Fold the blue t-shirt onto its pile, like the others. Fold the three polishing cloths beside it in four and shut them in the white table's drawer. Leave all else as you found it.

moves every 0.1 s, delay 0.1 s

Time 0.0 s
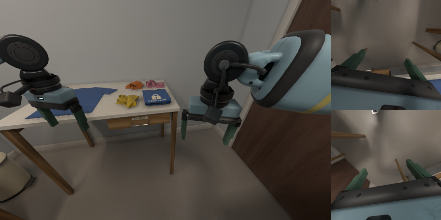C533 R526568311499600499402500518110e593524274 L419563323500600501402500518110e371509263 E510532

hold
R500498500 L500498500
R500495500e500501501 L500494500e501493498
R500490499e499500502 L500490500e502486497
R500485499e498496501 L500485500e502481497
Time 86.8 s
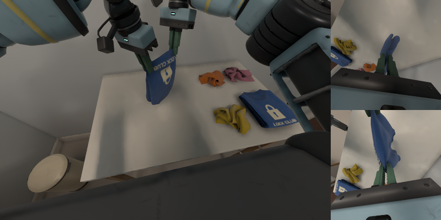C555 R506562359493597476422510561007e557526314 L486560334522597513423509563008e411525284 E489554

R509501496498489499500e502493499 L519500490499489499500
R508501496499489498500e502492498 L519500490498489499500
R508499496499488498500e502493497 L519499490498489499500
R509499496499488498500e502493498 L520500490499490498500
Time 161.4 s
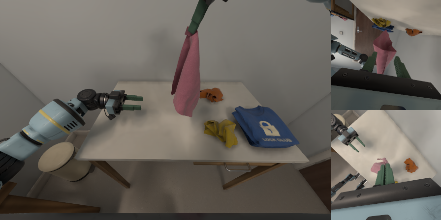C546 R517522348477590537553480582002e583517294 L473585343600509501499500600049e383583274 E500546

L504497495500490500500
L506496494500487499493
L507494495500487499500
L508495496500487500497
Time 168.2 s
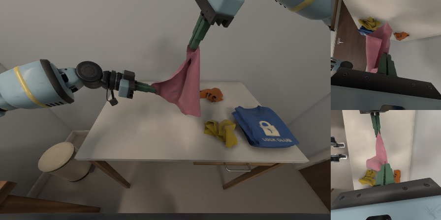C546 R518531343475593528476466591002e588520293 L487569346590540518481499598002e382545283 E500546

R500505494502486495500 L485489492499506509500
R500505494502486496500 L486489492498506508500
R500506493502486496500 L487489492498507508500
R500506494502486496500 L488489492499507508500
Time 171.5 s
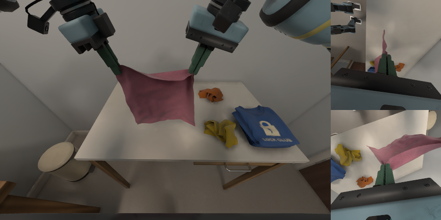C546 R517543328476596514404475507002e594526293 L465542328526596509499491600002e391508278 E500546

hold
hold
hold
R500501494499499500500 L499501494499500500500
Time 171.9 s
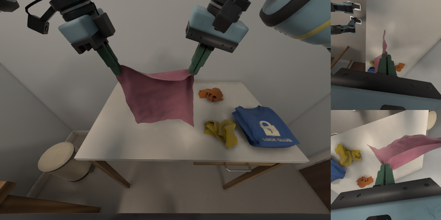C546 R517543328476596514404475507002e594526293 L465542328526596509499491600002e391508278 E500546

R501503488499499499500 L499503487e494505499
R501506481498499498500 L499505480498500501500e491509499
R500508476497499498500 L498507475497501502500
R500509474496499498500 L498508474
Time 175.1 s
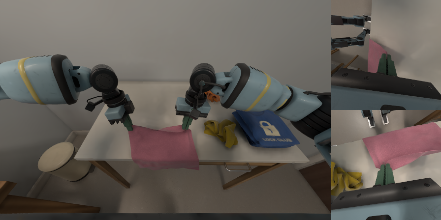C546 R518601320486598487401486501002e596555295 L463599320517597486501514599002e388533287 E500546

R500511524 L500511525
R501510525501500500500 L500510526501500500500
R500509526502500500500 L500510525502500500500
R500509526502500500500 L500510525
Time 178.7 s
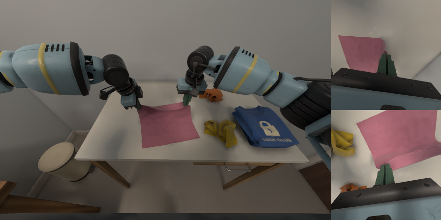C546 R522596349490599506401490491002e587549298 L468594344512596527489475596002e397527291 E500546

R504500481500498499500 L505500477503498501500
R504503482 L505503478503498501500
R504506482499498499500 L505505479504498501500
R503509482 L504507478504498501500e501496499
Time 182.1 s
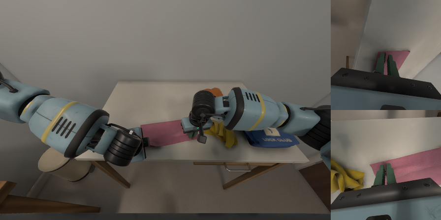C546 R528621321499600505402500481013e601561291 L474618314504586552481450584012e404535296 E500546

R504500501500500500508 L501498496500500500505
R504500501 L501499495499500499500
R504500501500501500505 L501499495497500499500
R503500501 L501500494496500499500
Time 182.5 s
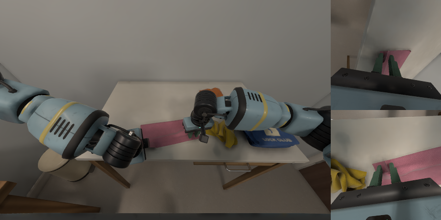C546 R530621321499600505402500482026e603561290 L474617312504586551481451585017e404535296 E500546

R503500501500500500505 L502500494495500499500
R503500501 L501501494495501499500
R503500501500500500503 L501500495496501499500
R502500500 L501500494496500500500
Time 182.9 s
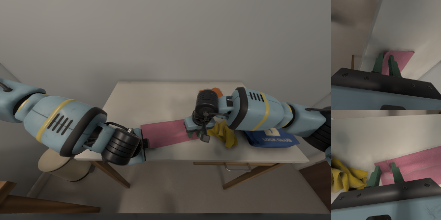C546 R531621322499600505402500482034e604561290 L475617309506589544481457588017e403535295 E500546

R502500500e501496500 L501501495496500500500
R502500500 L501501496497500499500
L500500497498500499500
hold
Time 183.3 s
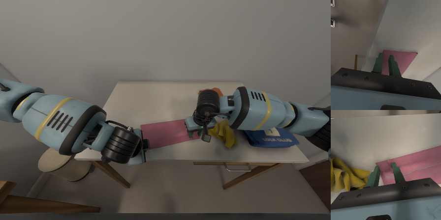C546 R532621322499600505402500482034e604560290 L475618307507592540480462590017e402535295 E500546

R500500500500500500503 L500500500
hold
hold
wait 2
R501494500 L501495497497500500503
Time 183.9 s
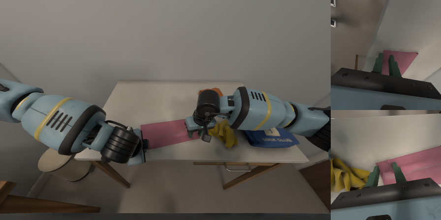C546 R532621322499600505402500482037e604560290 L475618307507592539480463591017e402535295 E500546

R501487500 L501488495494501500500
R501479499 L501482496493501499500
R502474500499500501500 L500479498492500499503e493483493
R503476501 L497480501490496499500e491484492
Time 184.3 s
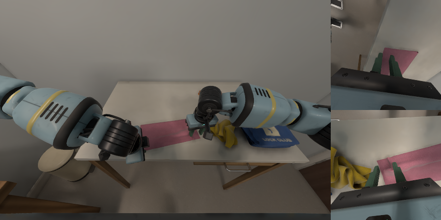C546 R533616322499600506402500482037e605557290 L475613305508594533481469593020e400531293 E500546

R503480503498500502500 L495484504490491498500e492492493
R504483505498500503500 L491487508490489498500e489497493
R504478510499500503500 L487483513490490499504
R505482509498500502500 L483486513490490499500
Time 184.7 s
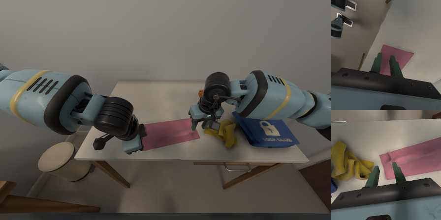C546 R534606323496600503402496482037e607553289 L473605307508598519470484594023e396527290 E500546

R505481510498500502500 L482486515491491499500
R505481511499500502500 L481486517492492499500
R505482510499501502500 L482487516493492499503
R504485508 L485489513494493499500
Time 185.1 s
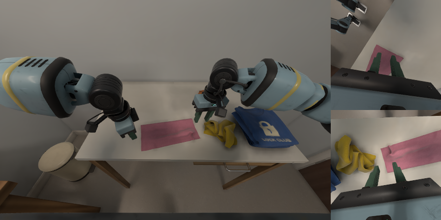C546 R536598328492600501402493482037e607550289 L465599314508600506457498590027e390527286 E500546

R503489506499500501500 L490492510496495500500
R502495503 L495496505498498500500
R501499501
hold
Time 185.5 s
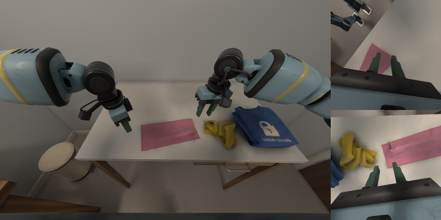C546 R538593331491600499402491483037e607548289 L461595318509600500451504587030e388527285 E500546

hold
R506500496500503502500
R514500492500507504500
R522500487500511506500
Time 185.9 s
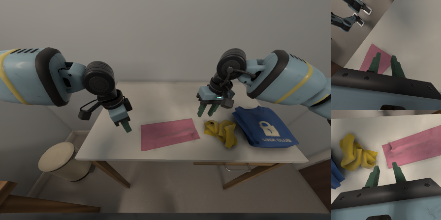C546 R540593329489599500402489486037e609549288 L461595318509600500451504587030e388527285 E500546

R527500483500513508500 L500500500
R528500482500514509500
R527500482500515510497
R525500481499515509500
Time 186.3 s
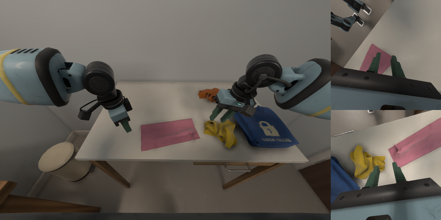C546 R551593322477597504403477506037e623551276 L460595318509600500451504587030e388527285 E500546

R524500481499515509500
R522500482500515509500
R521500481500515509500
R519500481499515509500
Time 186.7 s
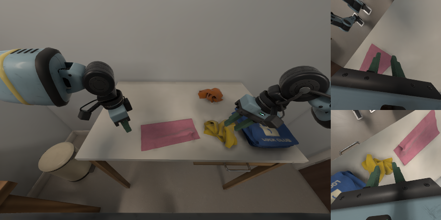C546 R562593314465593510411464528034e635552258 L460595318509600500451504587030e388527285 E500546

R517501481499515509500
R516503479500515509500
R516505476500515509500
R516510473500515508500
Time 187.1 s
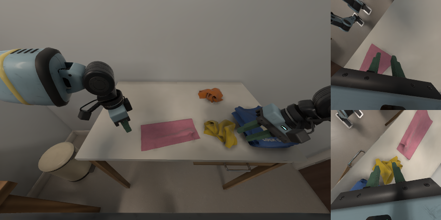C546 R570594305456588519426453548034e643550238 L460595318509600500451504587030e388527284 E500546

R515515472500515508500e505490447
R514520473500515508500e500490448 Le501498500
R513522473500515508500e497490450
R511523475500515508500e495487456
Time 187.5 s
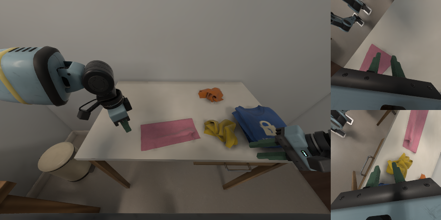C546 R576600293452582530445445563034e645545214 L460595318508600500451504587030e388526284 E500546

R509524478500515508500
R507524483500515508500
R505524487502514508500
R502526491507511508500
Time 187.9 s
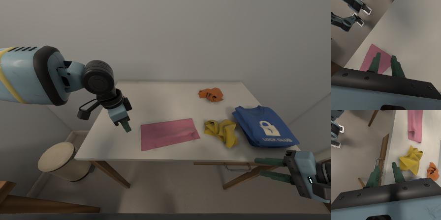C546 R580611284450576542469439573034e642539199 L460595318509600500451504587030e388526284 E500546

R501528493512508507500
R501529494514507507500
R501530495514507507500e505509517
R502532497515507507500e507517528
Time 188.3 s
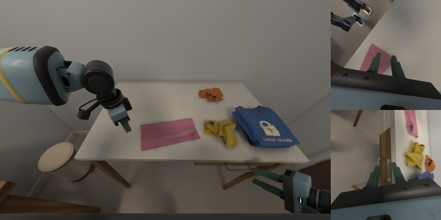C546 R580623280448560561486424564034e642539197 L460595318509600500451504587030e388526284 E500546

R503532498514507506500e507523534
R501525499511505505500e505521534
R501518499508504504500e504517529
R500509500505502502500
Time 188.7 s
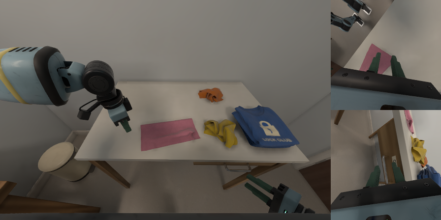C546 R581636279450543575498413549034e645548211 L460595318508600500451504587030e388526284 E500546

hold
hold
hold
R500500501
R500502503
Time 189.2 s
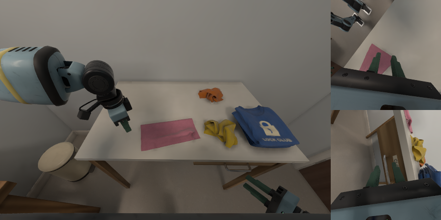C546 R581637279450540577500411546034e645550215 L460595318508600500451504587030e388526284 E500546

R500503505
R500503505
R500503505
R500503505
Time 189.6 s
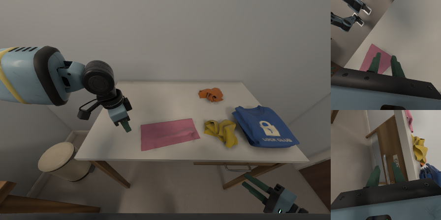C546 R581639281450541577500411547034e645551217 L460595318508600500451504587030e388526284 E500546

R500503505
R500502505
R500502505
R500503505
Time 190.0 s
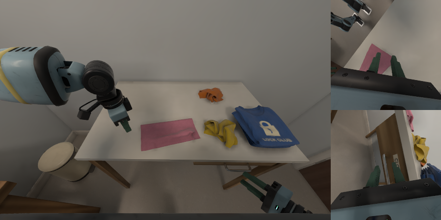C546 R581640283450540577500411546034e645553219 L460595318508600500451504587030e388526284 E500546

R500503505
R500503505
R499503505
R499503505
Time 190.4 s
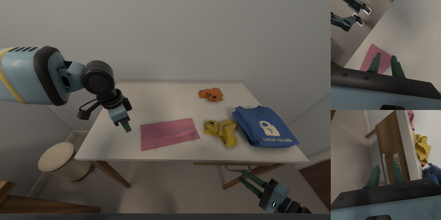C546 R581641285450540577500411547034e645554221 L460595318508600500451504587030e388526284 E500546

R500503505
R500503504
R500503504
R500503505
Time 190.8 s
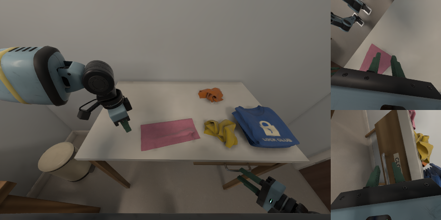C546 R580642288450540577500411546034e645555223 L460595318508600500451504587030e388526284 E500546

R500503505499500500500
R500503505
R500503505
R500502505
